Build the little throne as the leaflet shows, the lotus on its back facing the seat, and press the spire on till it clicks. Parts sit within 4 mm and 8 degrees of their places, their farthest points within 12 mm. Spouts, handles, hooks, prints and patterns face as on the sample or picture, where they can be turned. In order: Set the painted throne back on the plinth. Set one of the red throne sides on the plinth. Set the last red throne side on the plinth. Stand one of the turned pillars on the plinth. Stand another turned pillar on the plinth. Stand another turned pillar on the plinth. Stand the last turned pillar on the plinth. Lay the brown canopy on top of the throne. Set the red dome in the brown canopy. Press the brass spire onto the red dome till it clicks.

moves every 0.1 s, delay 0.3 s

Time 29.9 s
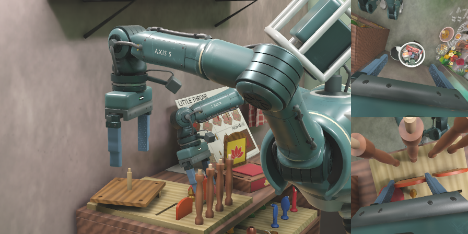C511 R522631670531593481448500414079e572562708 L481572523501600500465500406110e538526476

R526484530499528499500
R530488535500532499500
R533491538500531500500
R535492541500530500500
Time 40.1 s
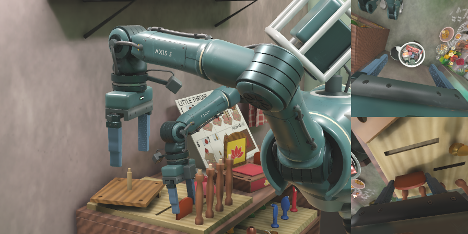C511 R505641645514599491552501586079e553563695 L481572523501600500465500406110e538526476

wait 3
R500492500
R500482500
R501471502
R503465506
R507465513
R510469520501498500500
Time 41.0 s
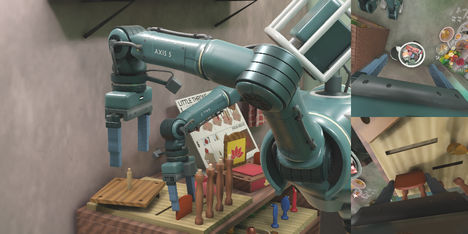C511 R505637645513599491552501586079e554560696 L481572523501600500465500406110e538526476

R515477529500487500500
R518484536500476499500
R522491543500472499500
R525496548500473500500e535502520
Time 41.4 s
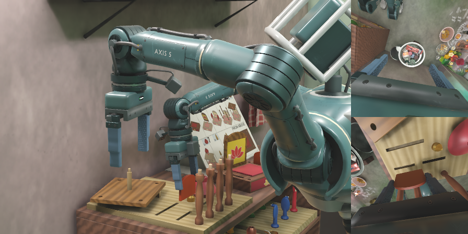C511 R509623652513599492549501587079e563554701 L481572523501600500465500406110e538526476

R527499551500474500500e539504520
R527500552501474500500e540506518
R526500553501474499500e541508516
R526500552500475499500e541510513
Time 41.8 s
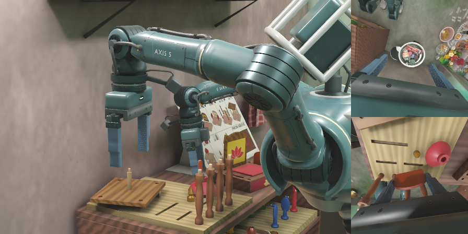C511 R519619670516599497512501599079e577555709 L481572523501600500465500406110e538526476

R526500551500475500500e540511510
R526501552501474500500e541511508
R525501550501474500500
R524502548500473499500
